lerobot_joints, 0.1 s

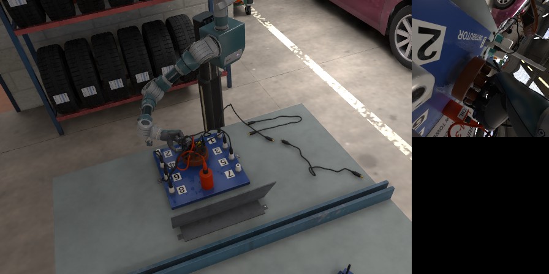R joints 141 132 -123 85 128 -75 -165, 359 -558 86, 96 -9 -28, 6 99 -12, 4, tips 18 33 106, 18 59 109, 6 45 62, -10 43 56, -22 42 51. Torso joints 707. Base. Camera 1401 -1192 1283, -59 43 -68, 66 75 -9
{"j1.pos": 141.2, "j2.pos": 132.4, "j3.pos": -123.3, "j4.pos": 85.4, "j5.pos": 127.8, "j6.pos": -74.7, "j7.pos": -164.8, "grip.pos": 4, "thumb_x.pos": 18.2, "thumb_y.pos": 33.4, "thumb_z.pos": 106.2, "index_x.pos": 18.5, "index_y.pos": 59.0, "index_z.pos": 109.4, "middle_x.pos": 6.0, "middle_y.pos": 45.0, "middle_z.pos": 62.4, "ring_x.pos": -10.1, "ring_y.pos": 43.0, "ring_z.pos": 56.3, "little_x.pos": -22.3, "little_y.pos": 42.0, "little_z.pos": 51.2, "t1.pos": 707.4, "forward.pos": 0.0, "left.pos": 0.0, "turn_left.pos": 0.0}

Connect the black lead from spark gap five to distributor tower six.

{"j1.pos": 141.1, "j2.pos": 132.3, "j3.pos": -123.2, "j4.pos": 85.1, "j5.pos": 127.8, "j6.pos": -74.9, "j7.pos": -164.9, "grip.pos": 4, "thumb_x.pos": 18.0, "thumb_y.pos": 32.4, "thumb_z.pos": 106.1, "index_x.pos": 17.4, "index_y.pos": 59.5, "index_z.pos": 109.4, "middle_x.pos": 6.0, "middle_y.pos": 44.5, "middle_z.pos": 62.8, "ring_x.pos": -10.6, "ring_y.pos": 42.8, "ring_z.pos": 55.6, "little_x.pos": -22.0, "little_y.pos": 41.9, "little_z.pos": 51.4, "t1.pos": 707.3, "forward.pos": 0.0, "left.pos": 0.1, "turn_left.pos": 0.0}
